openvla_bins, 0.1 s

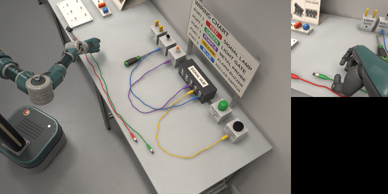R -308 -284 1598, -26 4 97, 87 -42 25, 14, tips 17 26 107, 17 67 108, 6 43 74, -10 40 66, -22 39 59. Base. Camera 1300, 0 -52 -86

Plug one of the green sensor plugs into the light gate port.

128 128 128 128 128 128 38 128 128 128 128 128 128 128 128 128 128 128 128 128 128 128 126 130 128
